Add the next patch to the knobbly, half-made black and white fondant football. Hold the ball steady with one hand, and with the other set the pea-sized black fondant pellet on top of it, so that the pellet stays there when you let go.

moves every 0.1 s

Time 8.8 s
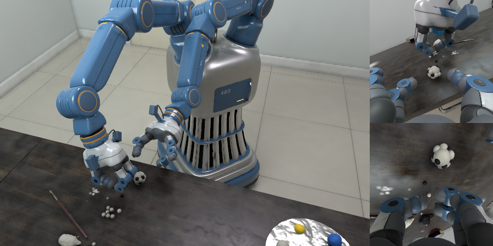C541 R459647363530590468590462478010t500483608i515515609m485515609e466576451 L477647387453522414418525551077t500539615i515415608m485463617e522596498

Re500506501 Le500505500
hold
hold
hold
hold
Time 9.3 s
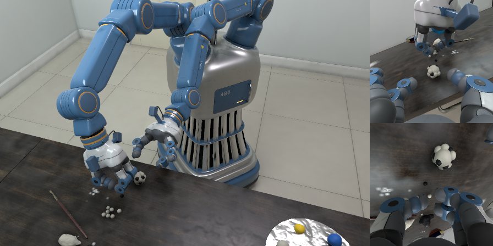C541 R459648363530590468590462478010t500483608i515515609m485515609e466578451 L476648387453522414418525551077t500539615i515415608m485463617e522598498

R500505500 L499503497
R500509499500501500500 L497506493
R500510499 L496507491500501499500
R500509500 L496507492
R501508500 L495506493
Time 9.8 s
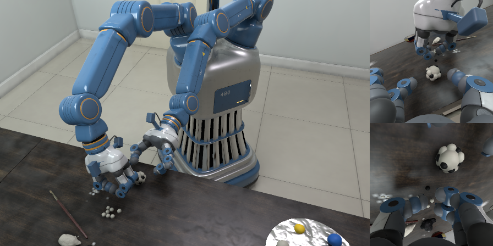C541 R459652362530590468590462477010t500483608i515515609m485515609e466580450 L475651383453523415419526552077t500539615i515415608m485463617e524604495

R500507500 L496506493
R500506500 L496505493
R500506500 L497505494
R500505500 L497504494
R500504500 L497503494
